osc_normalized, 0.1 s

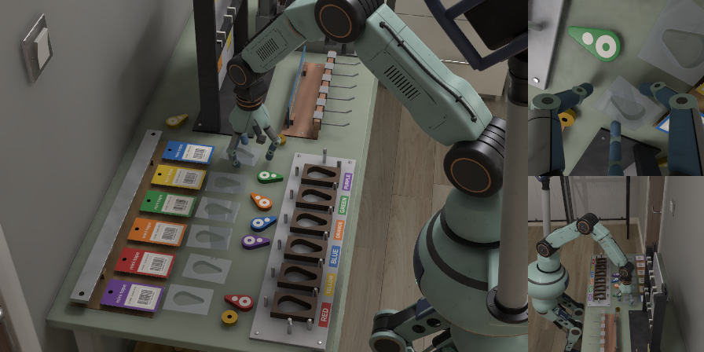R 470 -236 823, 0 0 -100, 100 -3 0, 75, tips 0 -45 147, 40 22 147, -40 22 147. Base. Camera 163 1198 2121, 14 -72 -68, -98 -18 0

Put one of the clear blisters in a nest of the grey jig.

[-0.032, 0.007, 0.073, 0.000, 0.000, 0.000, -0.03, 0.000, 0.000, 0.000, 0.000, 0.000, 0.000, 0.000, 0.000, 0.000, 0.000, 0.000, 0.000]
